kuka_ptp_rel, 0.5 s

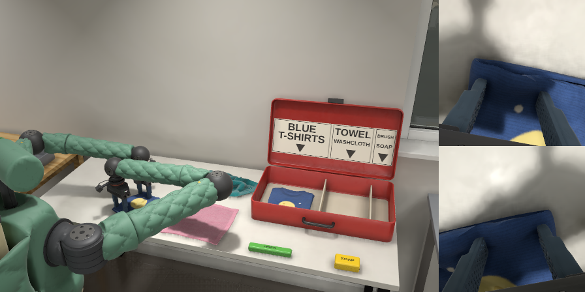R joints 93 36 -94 124 90 -87 110, 596 -40 27, 0 0 -100, 38 92 0, 56. L joints 97 20 -99 100 95 -82 -123, 728 -93 26, 0 0 -100, -38 -92 0, 56. Torso joints 459. Base. Camera -817 -1023 1146, 84 30 -44, 32 -95 -3

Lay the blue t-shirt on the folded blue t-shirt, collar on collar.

R: PTP_REL {A1 -0.40, A2 -0.07, A3 -0.26, A4 -0.10, A5 -0.53, A6 0.24, A7 -0.01}
L: PTP_REL {A1 -0.29, A2 -0.08, A3 -0.12, A4 -0.09, A5 -0.27, A6 0.17, A7 0.02}
